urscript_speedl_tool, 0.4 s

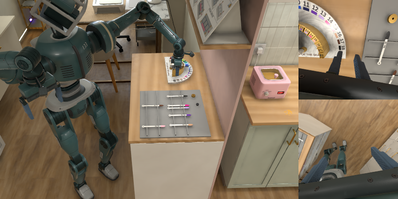R -381 685 707, 0 100 0, -68 0 -73, 110. L 177 1081 1436, 0 100 0, -14 0 -99, 30. Base. Camera 1191, -1 68 73, 100 1 0

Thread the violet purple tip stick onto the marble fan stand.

speedl(in_tool([0.000, 0.000, 0.000, 0.00, 0.00, 0.00]), a=5) # right
rq_move(0) # right
speedl(in_tool([0.016, 0.240, -0.001, 0.01, -0.01, -0.15]), a=5) # left
rq_move(186) # left
set_base([0.000, 0.000, 0.000])
